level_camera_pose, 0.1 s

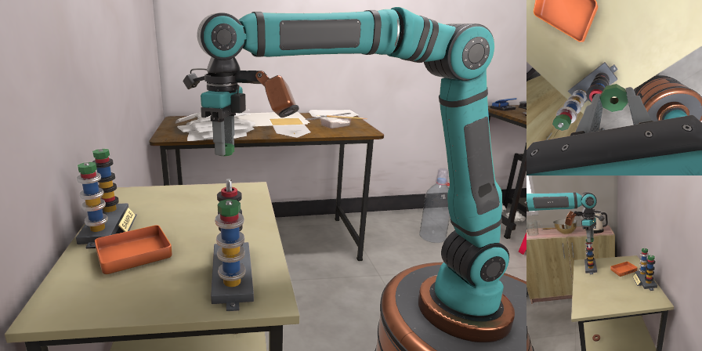R -85 243 822, 0 100 0, 32 0 95, 38. Camera 489, 0 35 94, 100 1 0
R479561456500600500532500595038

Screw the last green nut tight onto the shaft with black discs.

R481558445500600500519500598028
